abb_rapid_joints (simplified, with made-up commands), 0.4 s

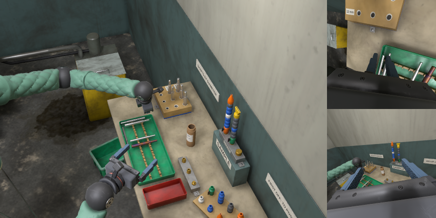R joints 40 30 -26 122 -119 48 -1, 769 -46 422, 57 82 -7, 82 -57 2, 110. L joints 40 52 -36 101 -138 114 40, 765 501 103, 2 37 -93, 27 -90 -35, 23. Torso joints 678. Base. Camera 861 -855 1459, -1 71 -71, 100 -1 -2
T_ROB_R: MoveAbsJ [40.1,30.4,-25.8,122.2,-118.9,48.2,-1.1], v10, fine, tool0;
T_ROB_R: g_MoveTo 110.0;
T_ROB_L: MoveAbsJ [39.8,51.5,-36.2,101.2,-138.3,113.5,40.5], v10, fine, tool0;
T_ROB_L: g_MoveTo 23.3;
Set_torso [677.7];
Set_base [0.0,0.0,0.0];

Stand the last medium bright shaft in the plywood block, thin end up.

T_ROB_R: MoveAbsJ [40.1,30.4,-25.8,122.3,-118.9,48.2,-1.0], v10, fine, tool0;
T_ROB_L: MoveAbsJ [58.0,54.9,-62.7,97.3,-120.8,115.5,52.8], v300, fine, tool0;
Set_base [0.1,-0.1,-0.1];
